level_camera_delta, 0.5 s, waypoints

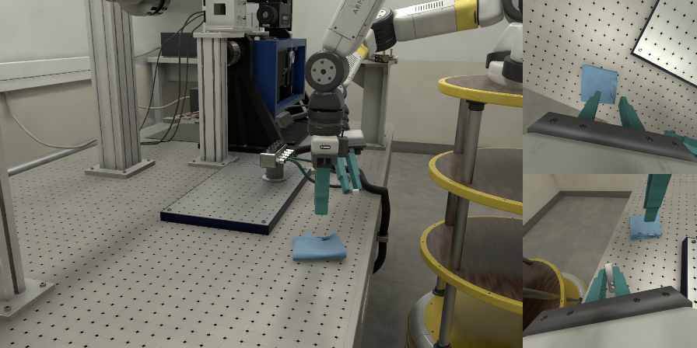R 214 349 1043, 16 72 -68, -97 0 -23, 17. L 122 330 880, 0 100 0, 8 0 100, 40. Camera 395, 0 29 96, 100 -1 0

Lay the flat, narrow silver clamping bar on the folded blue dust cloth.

R500500501500500500483 L503505508500500500500
